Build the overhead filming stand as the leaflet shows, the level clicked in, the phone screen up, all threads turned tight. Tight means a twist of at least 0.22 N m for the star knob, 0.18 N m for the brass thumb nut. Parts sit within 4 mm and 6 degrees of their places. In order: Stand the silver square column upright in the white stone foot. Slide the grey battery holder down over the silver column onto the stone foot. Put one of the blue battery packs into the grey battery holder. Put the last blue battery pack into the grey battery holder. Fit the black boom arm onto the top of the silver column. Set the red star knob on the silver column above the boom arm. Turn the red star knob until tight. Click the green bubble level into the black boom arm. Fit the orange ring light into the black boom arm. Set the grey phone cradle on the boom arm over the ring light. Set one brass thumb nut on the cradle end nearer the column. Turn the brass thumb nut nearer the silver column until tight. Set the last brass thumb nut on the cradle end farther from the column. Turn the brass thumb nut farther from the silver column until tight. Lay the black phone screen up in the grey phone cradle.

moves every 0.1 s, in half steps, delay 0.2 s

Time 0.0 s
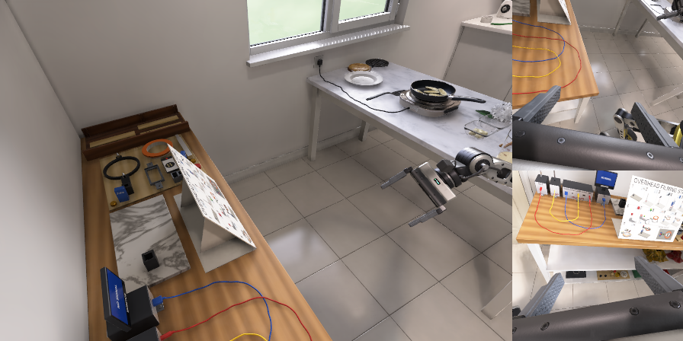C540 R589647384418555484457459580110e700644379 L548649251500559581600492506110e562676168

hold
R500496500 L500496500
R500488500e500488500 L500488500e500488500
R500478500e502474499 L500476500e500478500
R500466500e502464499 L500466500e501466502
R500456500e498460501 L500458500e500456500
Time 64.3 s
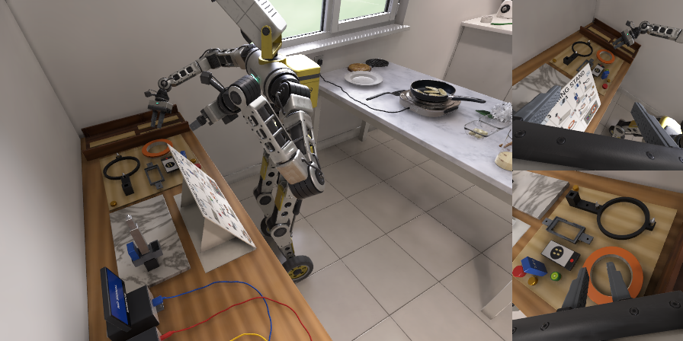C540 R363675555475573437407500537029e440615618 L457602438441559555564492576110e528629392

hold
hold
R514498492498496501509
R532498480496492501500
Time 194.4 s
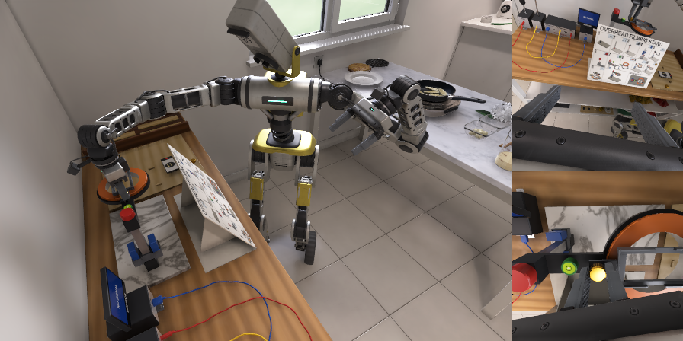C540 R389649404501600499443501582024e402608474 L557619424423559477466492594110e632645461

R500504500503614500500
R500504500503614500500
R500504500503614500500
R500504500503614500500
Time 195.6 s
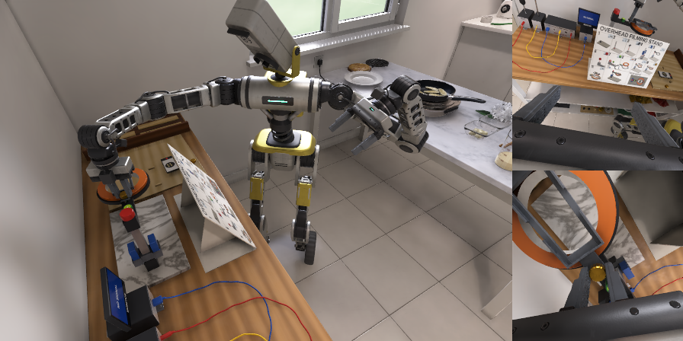C540 R389649405500600500600500510024e402608474 L557619424423559477466492594110e632645461

R499498499501492501500
R500498500500452500500
R501498501500412500500
R500500500500390500500
R500500500500386500500e500492500
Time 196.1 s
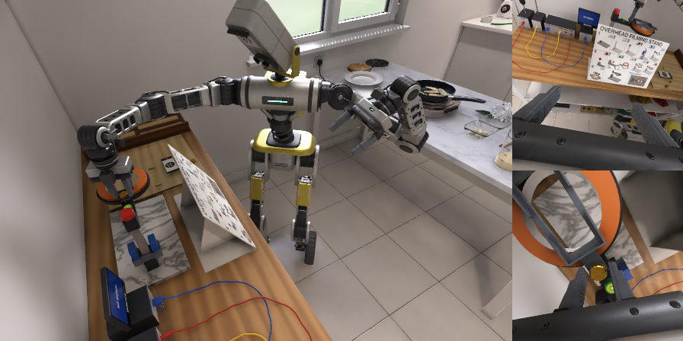C540 R389649404500600500597500523034e403608474 L557619423423559477466492594110e632645461

R500500500500386500500
R500498500499386499500
R500500500499386499500
R500500500500388500500
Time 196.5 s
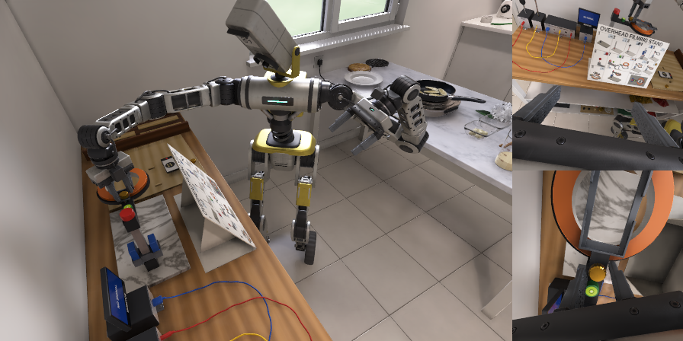C540 R389649405500600501550500587034e403607474 L557619423423559477466492594110e632645461

R500500500499386501500
R499500499500386500500
R499502499500386500500
R500500500500386500500
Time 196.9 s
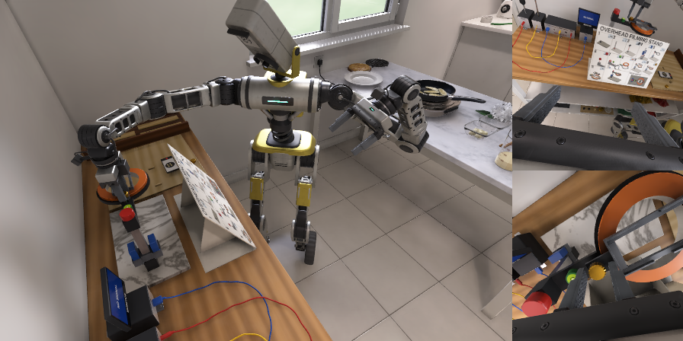C540 R390648404500600500480500598034e402608474 L557619423423559477466492594110e632645461

R500500500500386500500
R500500500500386500500
R501500499500386500500
R500500500500386500500
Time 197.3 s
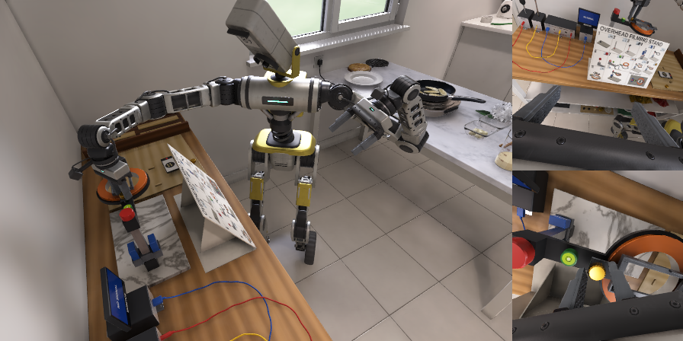C540 R389649404500600500409500541034e403608474 L557619423423559477466492594110e632645461

R500500500500386500500
R500500500500386500500
R500500500500388500500
R500500500500388500500
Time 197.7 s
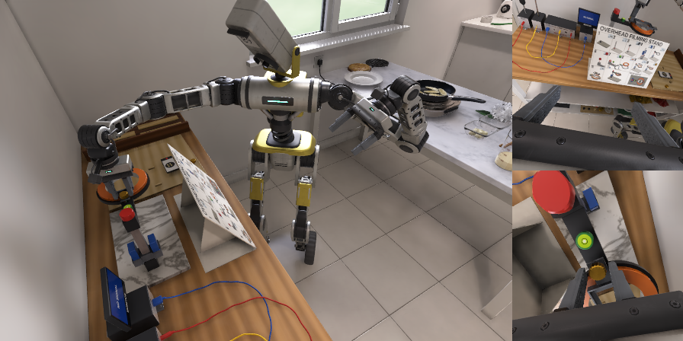C540 R389649404500600500408500460034e403608474 L557619423423559477466492594110e632645461

R500500500500386500500
R500500500501386499500
R500500500501386499500
R500500500500386500500
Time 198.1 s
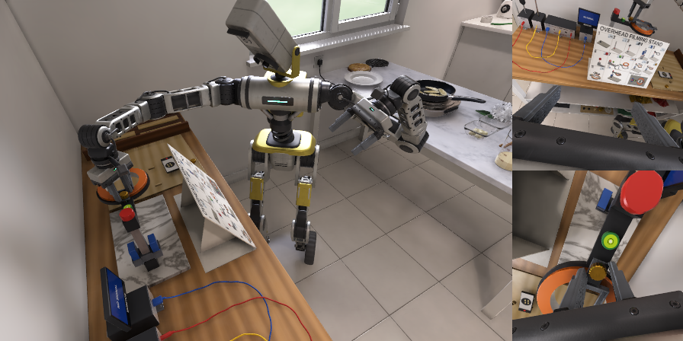C540 R389649404500600500467500406034e402608474 L557619423423559477466492594110e632645461

R500500500500386500500
R500500500500386500500
R500500500500386500500
R500500500500394500500e500492500
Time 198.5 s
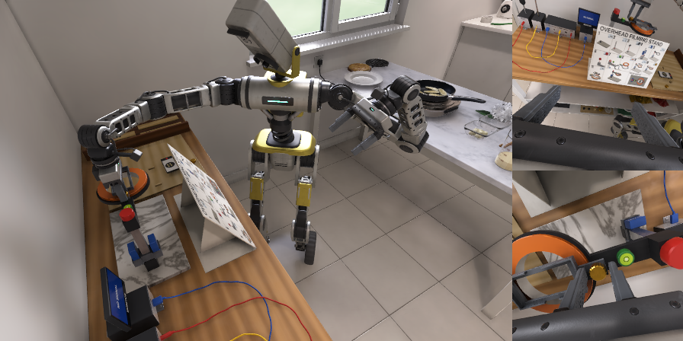C540 R389649404500600500548500412034e403608474 L557619423423559477466492594110e632645461

R500500500500432500500
hold
hold
R500500500500500500466
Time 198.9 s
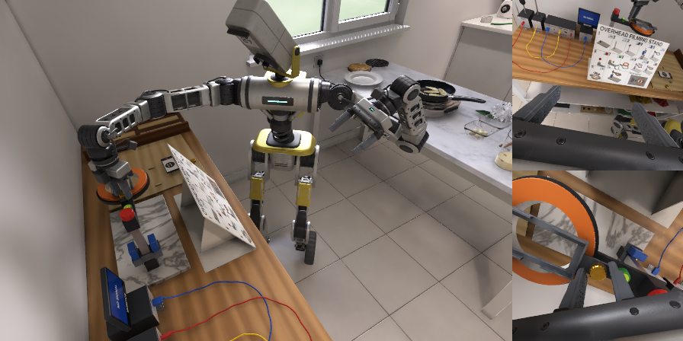C540 R389648404500600500593500464034e403607474 L557619423423559477466492594110e632645461

hold
hold
hold
R500500500500508500500
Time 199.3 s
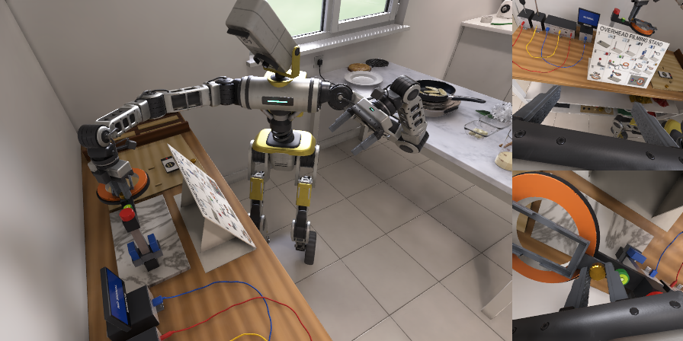C540 R389648404500600500594500466024e403607474 L557619423423559477466492594110e632645461

R500500500500546500500
R500502500500588500500
R500502500500610500500
R500502500500614500500
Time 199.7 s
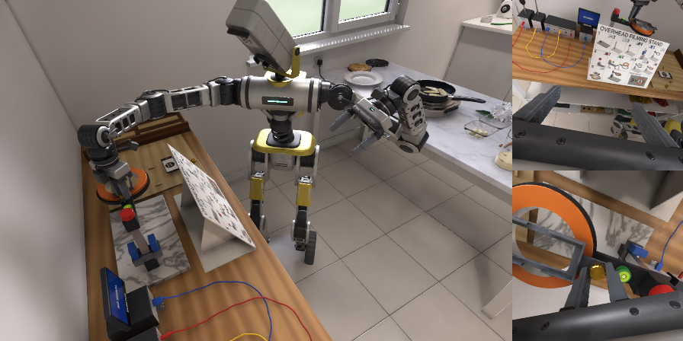C540 R389648404500600500584500446024e403607474 L557619423423559477466492594110e632645461

R499504501501614501500
R499504501501614501500
R499504501501614501500
R500504500501614501500
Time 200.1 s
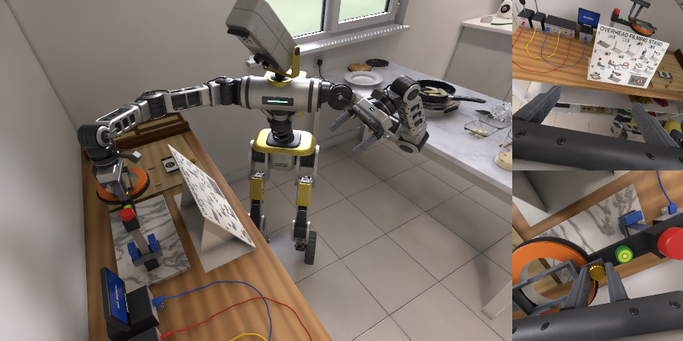C540 R389649404500600500517500401024e402607474 L557619424423559477466492594110e632645461

R500504500501614501500
R500504500500614500500
R500504500500614500500
R500504500500614500500
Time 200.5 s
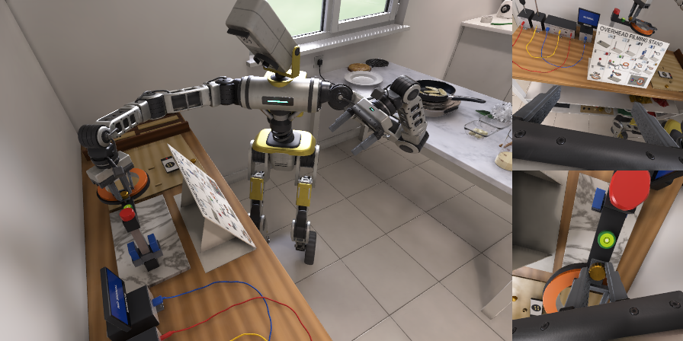C540 R389649404500600500438500421024e403608474 L557619424423559477466492594110e632645461

R500504500500614500500
R500504500500614500500
R499504501501614501500
R499504501501614501500e499494504
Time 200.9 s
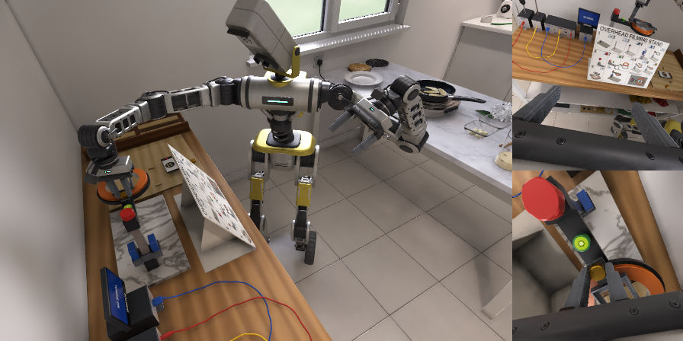C540 R390649404500600500400500493024e403608474 L557619424423559477466492594110e632645461

R499504501501614501500
R497504500501614501500
R497504500501614501500
R499504501501614501500
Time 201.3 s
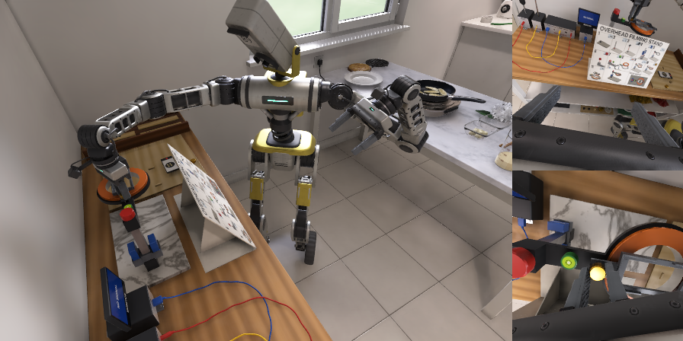C540 R390649404501600500427501569024e402607474 L557619424423559477466492594110e632645461

R499504501501614501500
R499504501501614501500
R499504501501614501500
R500504500503614500500
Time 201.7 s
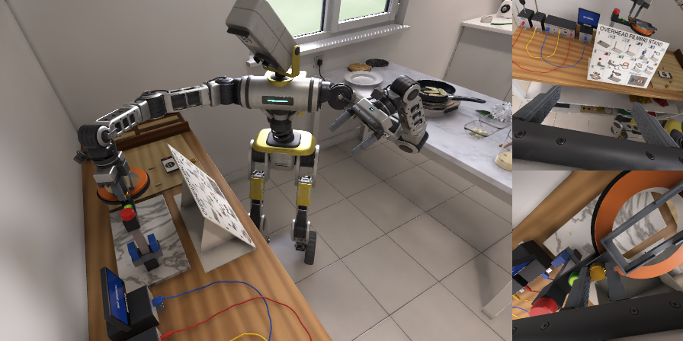C540 R390649404501600499502501600024e402608474 L557619424423559477466492594110e632645461

R500504500503614500500
R500504500503614500500
R500504500501614499500
R500504500500606500500
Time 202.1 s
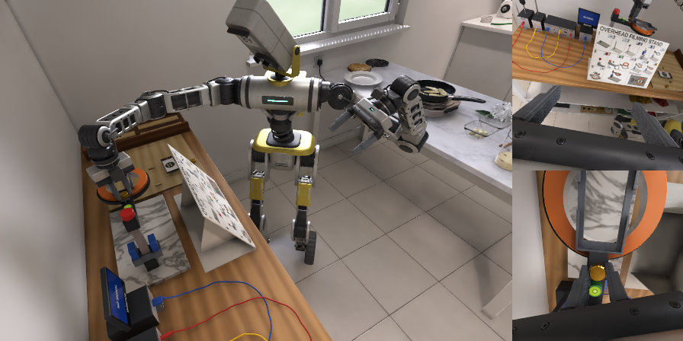C540 R389649404500600500575500566024e402608474 L557619424423559477466492594110e632645461

R499504499500568500500
R499504499501526501500
hold
hold
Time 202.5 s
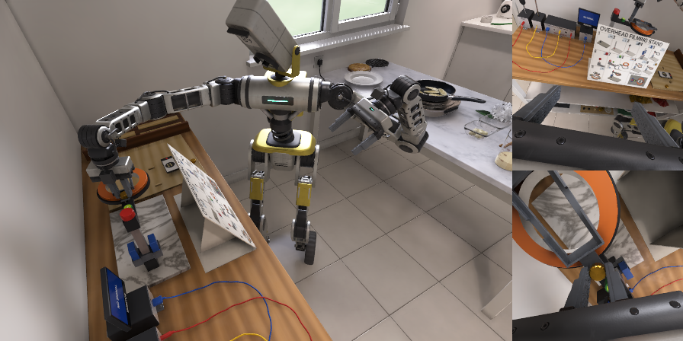C540 R390649404500600500599500511024e402608474 L557619424423559477466492594110e632645461

R500502500500500500510
R500498500500492500500
R500498500500452500500
R500498500499412501500
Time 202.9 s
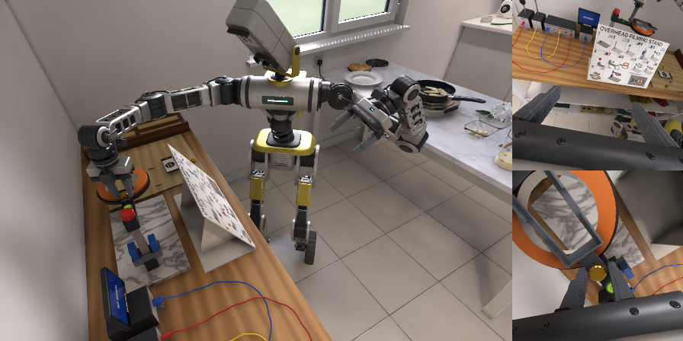C540 R390649404500600500599500510034e402608474 L557619423423559477466492594110e632645461

R500500500499390501500
R499500499500386500500
R499500499500386500500
R500500500500386500500
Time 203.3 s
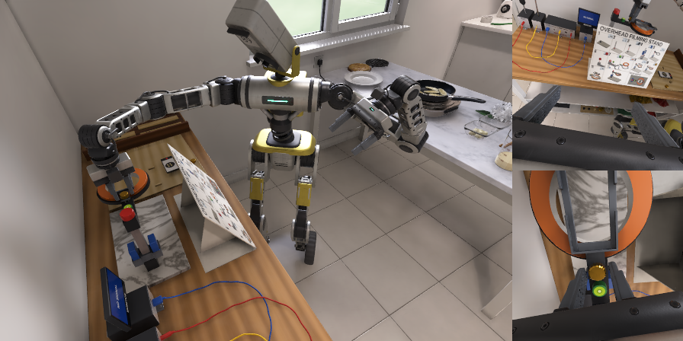C540 R390649404500600500574500567034e402608474 L557619423423559477466492594110e632645461

R500500500500386500500
R500500500500388500500
R500500500500386500500
R500500500500386500500
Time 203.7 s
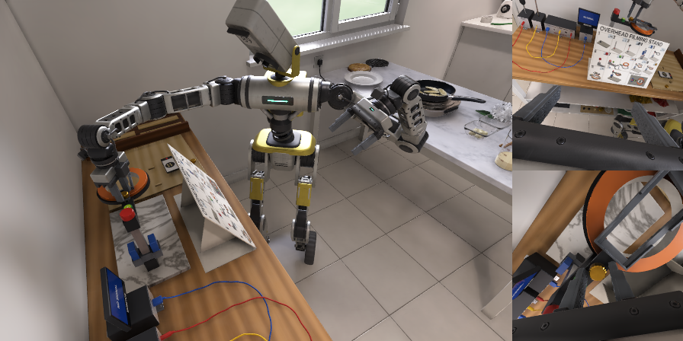C540 R389649404500600500500500600034e403608474 L557619423423559477466492594110e632645461

R500500500500386500500
R500500500500386500500
R500500500500386500500e500492506
R500500500500386500500
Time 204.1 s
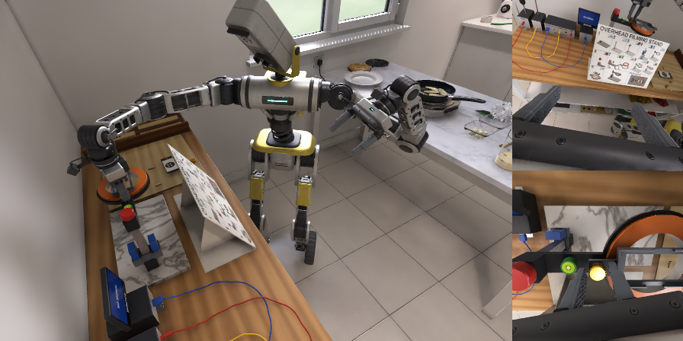C540 R389649404500600500426500567034e403608474 L557619423423559477466492594110e632645461

R500498500500386500500
R500500500500386500500
R500500500500386500500
R500500500499388499500
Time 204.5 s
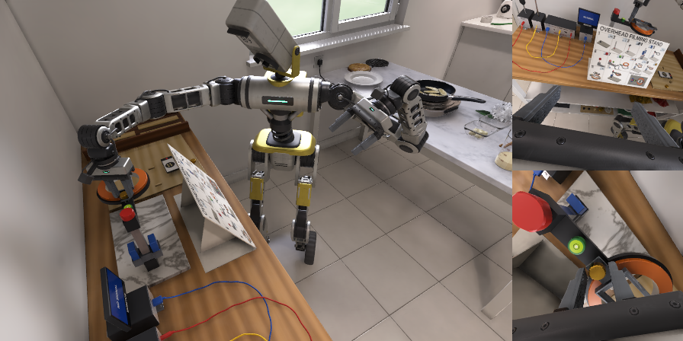C540 R389648404500600500400500491034e403607474 L557619423423559477466492594110e632645461

R500500500500388500500
R500500500500386500500
R500500500500386500500
R500500500500386500500
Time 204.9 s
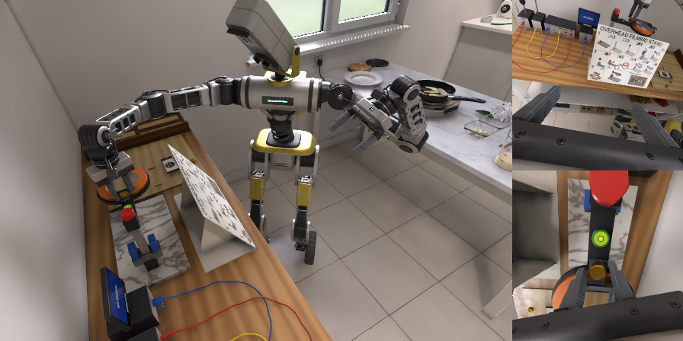C540 R389649404500600500432500427034e402607474 L557619423423559477466492594110e632645461

R500500500500386500500
R500500500500386500500
R500500500500386500500
R500500500500386500500
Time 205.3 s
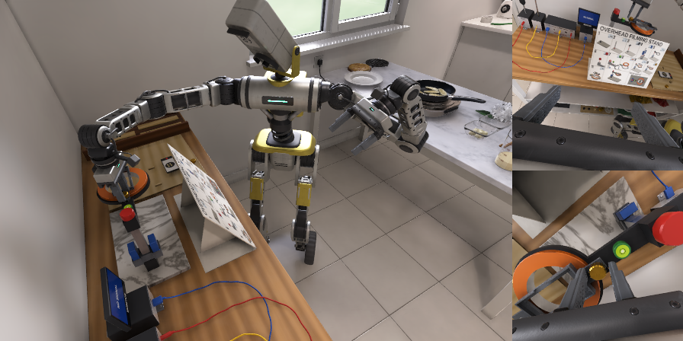C540 R389648404500600500519500402034e402607474 L557619423423559477466492594110e632645461

R500500500500386500500
R500500500500394500500
R500500500500432500500
hold
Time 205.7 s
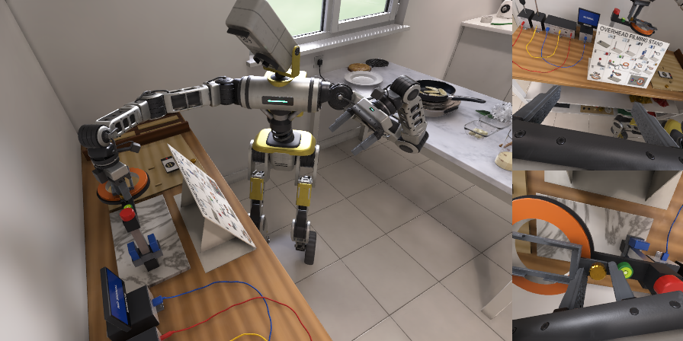C540 R389649404500600500585500447034e402608474 L557619423423559477466492594110e632645461

hold
R500500500500500500466
hold
hold
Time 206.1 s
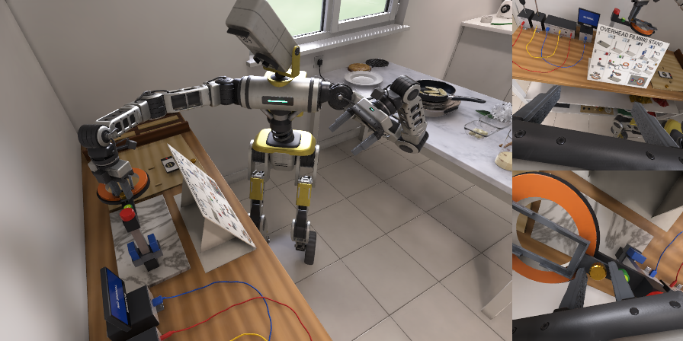C540 R389649404500600500594500465032e402608474 L557619423423559477466492594110e632645461

hold
R500500500500508500500
R500500500500548500500
R500500500500588500500
R500502500501608501500
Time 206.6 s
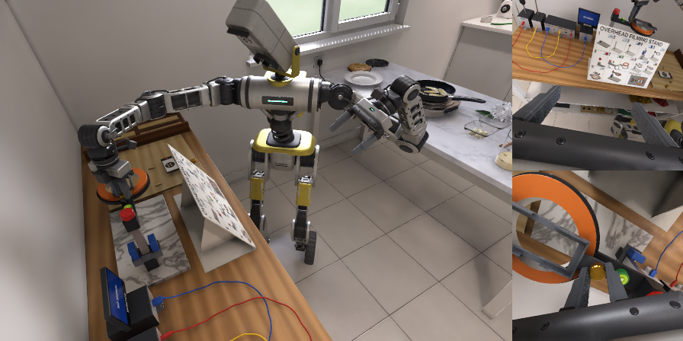C540 R389649404500600500593500464024e402608474 L557619423423559477466492594110e632645461

R500502500501614501500
R499502501501614501500
R499504501501614501500e500494500
R499504501501614501500
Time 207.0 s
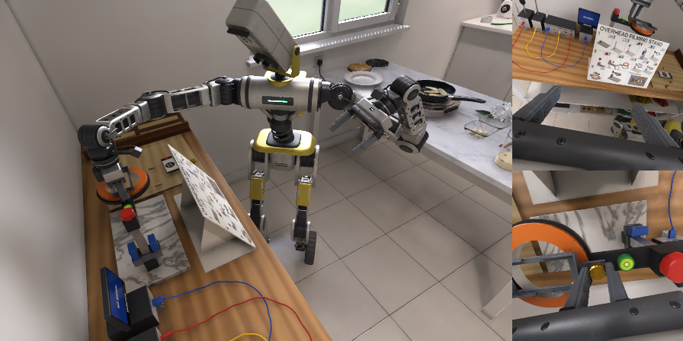C540 R390649404500600500546500411024e402608474 L557619424423559477466492594110e632645461

R500504500500614500500
R500504500500614500500
R500504500500614500500
R499504501500614500500
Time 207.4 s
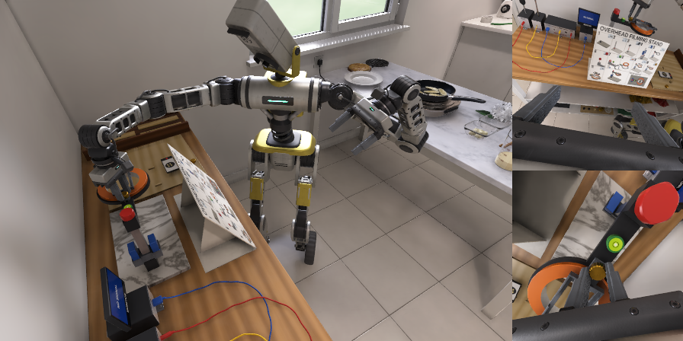C540 R390649404500600500465500406024e402607474 L557619424423559477466492594110e632645461

R499504501500614500500
R499504501500614500500
R500504500500614500500
R500504500501614501500
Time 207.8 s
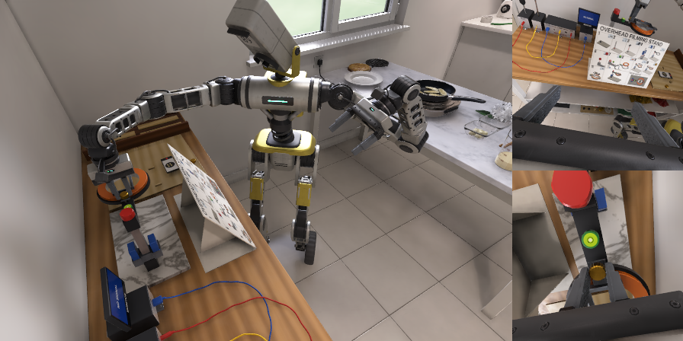C540 R390649404500600499412500453024e402608474 L557619423423559477466492594110e632645461

R499504501501614501500
R499504501500614500500
R499504501500614500500
R500504500501614501500
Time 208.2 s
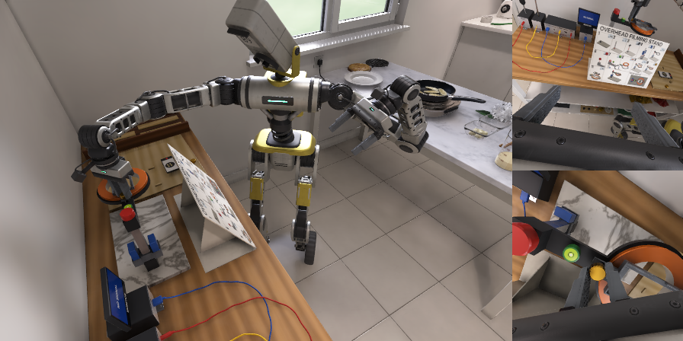C540 R390649404500600500410500543024e402608474 L557619423423559477466492594110e632645461

R500504500503614500500
R500504500503614500500
R499504501501614501500e500494500
R499504501501614501500
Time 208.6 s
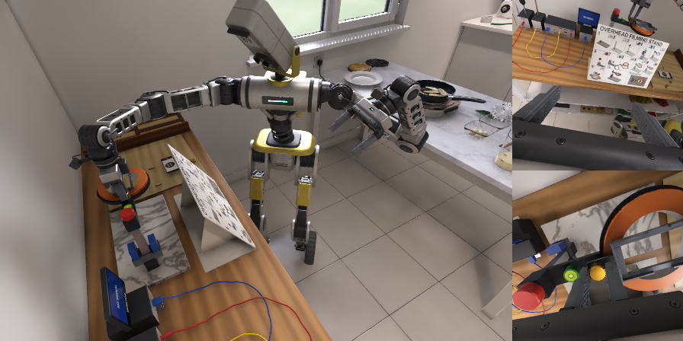C540 R390649404500600499471501596024e402608474 L557619424423559477466492594110e632645461

R500504500503614500500
R500504500501614499500
R500504500500614500500
R500504500501614501500
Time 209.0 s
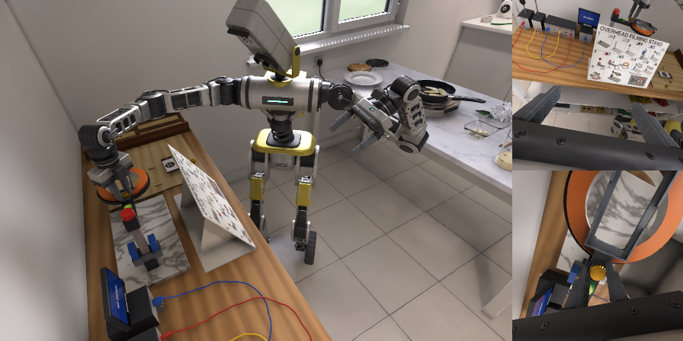C540 R389649404500600500552500586024e402608474 L557619424423559477466492594110e632645461

R500504500501606501500
R499504499500568500500
R499504499500526500500
hold
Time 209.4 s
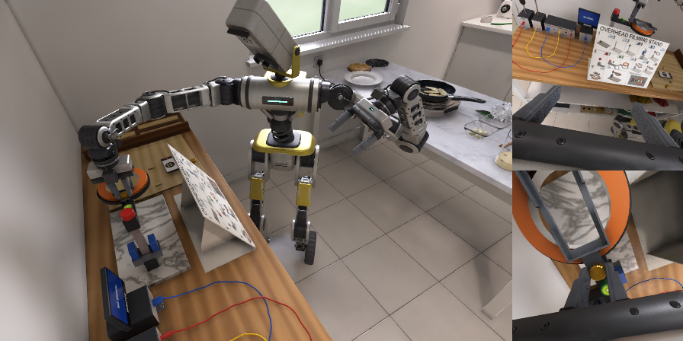C540 R390649405500600500598500522024e402608474 L557619423423559477466492594110e632645461

hold
R500500500500500500510
R500498500500492500500
R500496500499452501500
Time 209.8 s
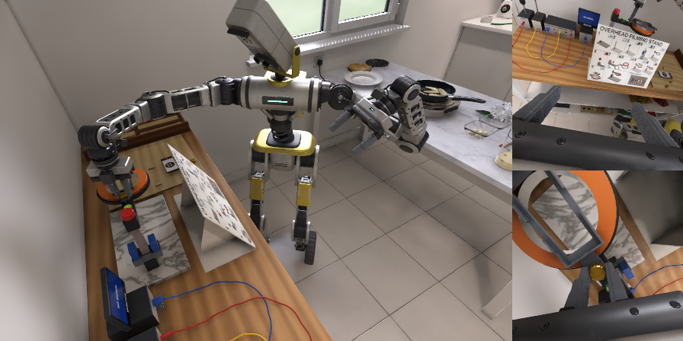C540 R389649405500600500600500510024e403608474 L557619424423559477466492594110e632645461

R500496500499412501500
R500498500500390500500
R499500499500386500500
R501502499500386500500
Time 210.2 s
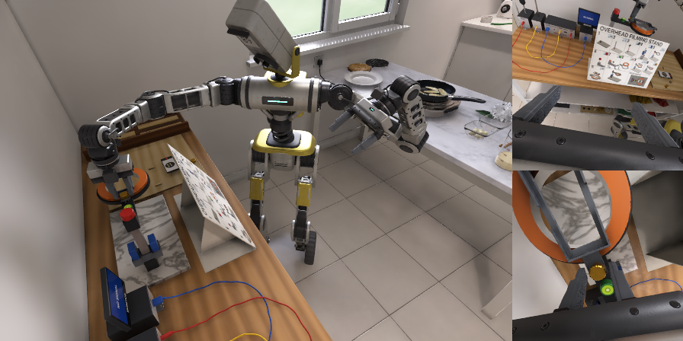C540 R389648405500600500591500541034e402608474 L557619423423559477466492594110e632645461

R500500500500386500500
R500500500500386500500
R500500500500386500500
R500500500500386500500
